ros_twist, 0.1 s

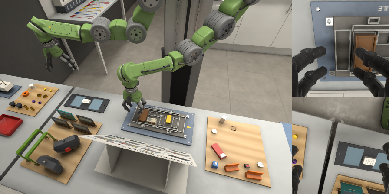R 79 -753 200, 0 0 -100, 0 100 0, 126, tips 18 -74 147, 18 74 147, -18 74 147, -18 -74 147. L 316 -309 83, 0 0 -100, 30 96 0, 43, tips 18 30 146, 18 -30 147, -18 -29 147, -18 29 147. Base. Camera 853 -200 776, -67 -5 -74, -1 100 -6

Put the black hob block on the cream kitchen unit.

right_twist: {linear: {x: 0.000, y: 0.004, z: 0.004}, angular: {x: 0.00, y: 0.00, z: 0.00}}
right_gripper: {position: 0.126}
right_thumb: {thumb_x: 0.000, thumb_y: 0.000, thumb_z: 0.000}
right_index: {index_x: 0.000, index_y: 0.000, index_z: 0.000}
right_middle: {middle_x: 0.000, middle_y: 0.000, middle_z: 0.000}
right_ring: {ring_x: 0.000, ring_y: 0.000, ring_z: 0.000}
left_twist: {linear: {x: 0.000, y: 0.003, z: 0.001}, angular: {x: 0.00, y: 0.00, z: 0.00}}
left_gripper: {position: 0.044}
left_thumb: {thumb_x: 0.000, thumb_y: 0.000, thumb_z: 0.000}
left_index: {index_x: 0.000, index_y: 0.000, index_z: 0.000}
left_middle: {middle_x: 0.000, middle_y: 0.000, middle_z: 0.000}
left_ring: {ring_x: 0.000, ring_y: 0.000, ring_z: 0.000}
cmd_vel: {linear: {x: 0.000, y: -0.003}, angular: {z: 0.00}}
